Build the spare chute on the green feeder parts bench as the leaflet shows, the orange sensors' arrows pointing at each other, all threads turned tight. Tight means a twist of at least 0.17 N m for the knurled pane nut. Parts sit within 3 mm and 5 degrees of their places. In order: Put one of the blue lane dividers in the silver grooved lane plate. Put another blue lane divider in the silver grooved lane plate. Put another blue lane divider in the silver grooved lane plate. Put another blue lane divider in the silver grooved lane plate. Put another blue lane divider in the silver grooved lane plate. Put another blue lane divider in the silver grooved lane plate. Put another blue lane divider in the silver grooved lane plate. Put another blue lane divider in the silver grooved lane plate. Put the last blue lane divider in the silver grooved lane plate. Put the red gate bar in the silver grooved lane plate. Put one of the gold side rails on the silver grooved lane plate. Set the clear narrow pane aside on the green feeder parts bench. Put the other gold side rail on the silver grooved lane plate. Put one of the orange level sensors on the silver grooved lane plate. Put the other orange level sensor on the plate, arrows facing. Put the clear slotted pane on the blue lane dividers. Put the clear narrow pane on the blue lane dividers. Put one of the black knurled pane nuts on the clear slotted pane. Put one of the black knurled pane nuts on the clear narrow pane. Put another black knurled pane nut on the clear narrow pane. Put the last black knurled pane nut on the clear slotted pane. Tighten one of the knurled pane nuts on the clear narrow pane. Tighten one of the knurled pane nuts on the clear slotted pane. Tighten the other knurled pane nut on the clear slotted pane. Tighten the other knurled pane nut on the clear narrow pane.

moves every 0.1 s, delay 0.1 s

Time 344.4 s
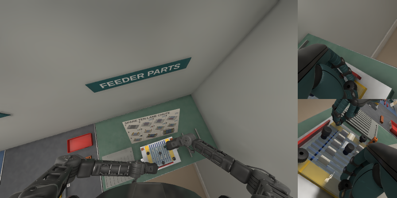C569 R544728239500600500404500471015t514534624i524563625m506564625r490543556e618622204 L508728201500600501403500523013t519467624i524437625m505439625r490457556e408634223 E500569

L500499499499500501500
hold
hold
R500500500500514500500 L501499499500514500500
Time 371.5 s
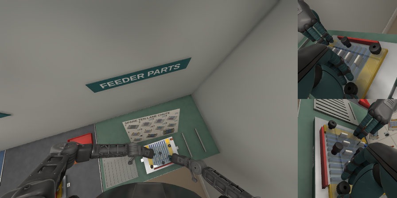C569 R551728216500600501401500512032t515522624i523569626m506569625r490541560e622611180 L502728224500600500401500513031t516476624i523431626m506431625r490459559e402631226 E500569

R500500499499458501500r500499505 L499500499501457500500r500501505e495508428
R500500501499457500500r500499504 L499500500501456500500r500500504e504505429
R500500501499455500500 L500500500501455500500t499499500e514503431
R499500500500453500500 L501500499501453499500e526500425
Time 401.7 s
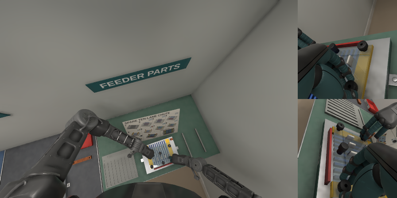C569 R552728216500600500401500514022t513529623i526565626m507567625r490543556e622611179 L501728224500600500419500559014t518467624i524437625m506440625r490457556e431612270 E500569

Ri499508499r500497506 L500499498500510501500e520491508
Rt501497501i498505500m500502500r500498508 L500499498500506500500e511496504
Ri499500500
Rm500498500r500500504 Lt492469485m500513493
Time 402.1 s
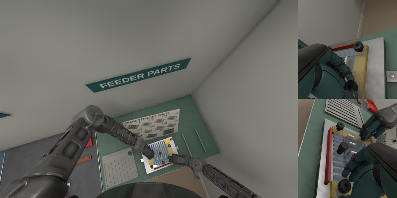C569 R552728216500600500401500514034t514523624i524572625m507572625r490540564e622611179 L501728224500600500424500566014t518467624i524437625m506440625r490457556e436610272 E500569

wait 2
L500499498t496479492i499512496m500509496
Lt498495498i500503499m500502499
Lt500501500i500498500m500498500
Lt500503500i499496500m500496500
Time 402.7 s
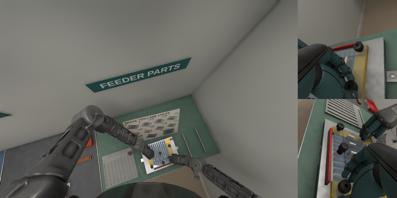C569 R552728216500600500401500514033t514523624i524571625m507571625r490540566e622611179 L501728224500600500424500566016t518469624i524436625m505440625r490457556e436610272 E500569

Lt499506500i499493500m500493500r500501501
Lt498508500i500494500m501491500r500502505
Lt498506500i500498500r500501505
Lt498502500m501497500r500501506
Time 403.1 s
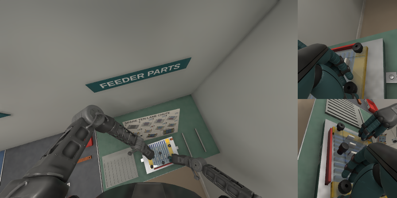C569 R552728216500600500401500514033t514523624i524571625m507571625r490540566e622611179 L501728224500600500425500566031t517476624i524429625m506430625r490458559e436610272 E500569

Lr500501505
Lm500501500r500501504
hold
hold
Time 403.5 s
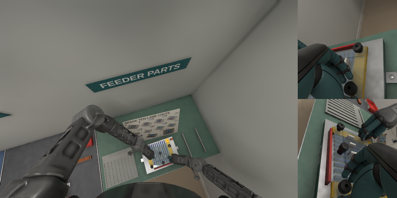C569 R552728216500600500401500514033t514523624i524571625m507571625r490540566e622611179 L501728224500600500425500566032t516477624i524430625m507429625r490460565e436610272 E500569

R500488501 L500486499e480501498
R501476504500499500500 L498474499500499500500e458503492
R508473515500495500500 L488473499500493500500e438507480
R516477529500490500500 L479481500500486500500e433509469
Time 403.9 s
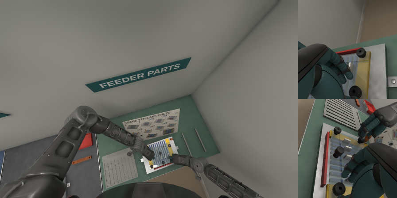C569 R554719220500600500400500509033t514524624i524571625m507571625r490540566e626607180 L498719223500600500421500561032t516477624i524430625m506430625r490460566e421611269 E500569

R522483541500487500500 L473488500500481500500e434508461
R524487545499485500500 L473491500500480500500e441505457
R526489546499484500500 L472492499500481500500e447502454
R526489546500484500500 L472493499500481500500e452499453
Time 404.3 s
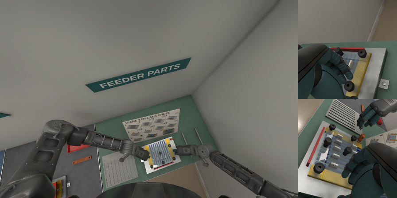C569 R563714236500600500400500490033t514524624i524571625m507571625r490540566e631605193 L488715223500600500408500540032t516477624i524430625m506430625r490460566e396614252 E500569

R526490546500485500500 L472493499500481499500
R525490545500485500500 L472493499500481499500
R522490542500486500500 L472493499501481500500
R519492534500488500500 L472493498501481500500
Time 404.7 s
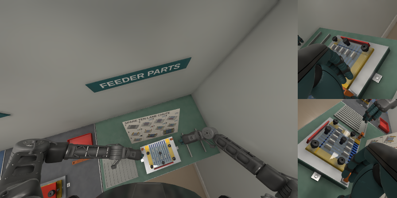C569 R573709254499600500405500469033t514523624i524571625m507571625r490540566e631608203 L477712223500600500401500513032t516477624i524430625m506430625r490460566e380610232 E500569

R512496520 L472493498500481500500
R504499507500498499500 L473493500500481500500
L477494499501483500500
L481495498501487500500
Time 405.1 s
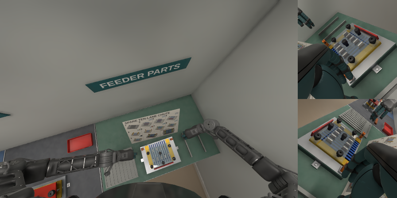C569 R576708259500600500407500463033t514523624i524571625m507571625r490540566e630609207 L465709223500600500401500486032t516477624i524430625m506430625r490460566e371604215 E500569

R500500500500500500500 L489497500500492499500
hold
hold
hold
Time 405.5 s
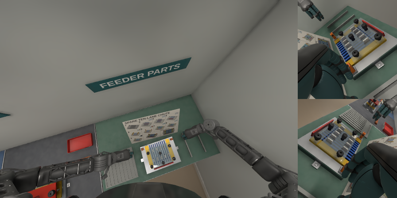C569 R576708259500600500407500463033t514523624i524571625m507571625r490540566e630609207 L463709223501600500402501479032t516477624i524430625m506430625r490460566e370602211 E500569

hold
hold
hold
hold
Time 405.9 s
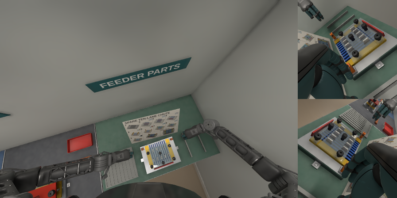C569 R576708259500600500407500463033t514523624i524571625m507571625r490540566e630609207 L463709223501600500402501479032t516477624i524430625m506430625r490460566e370602211 E500569

hold
hold
hold
hold
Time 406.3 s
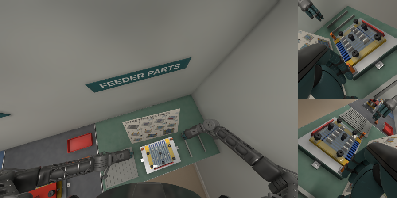C569 R576708259500600500407500463033t514523624i524571625m507571625r490540566e630609207 L463709223501600500402501479032t516477624i524430625m506430625r490460566e370602211 E500569

done
